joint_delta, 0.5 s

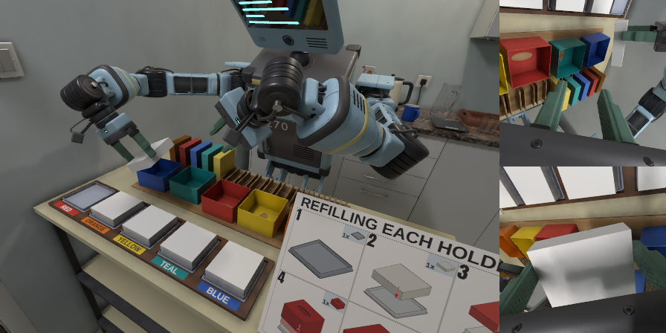R joints 118 48 -88 69 -57 98 25, 544 -300 1012, -27 47 -84, -7 -88 -47, 107. L joints 110 17 -59 75 112 -85 56, 528 -30 1126, -22 -70 -68, 0 -70 72, 38. Torso joints 418. Base. Camera 948 252 1339, -78 -38 -49, -47 88 5

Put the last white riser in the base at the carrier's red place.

R497476495394403569200496 B500500500
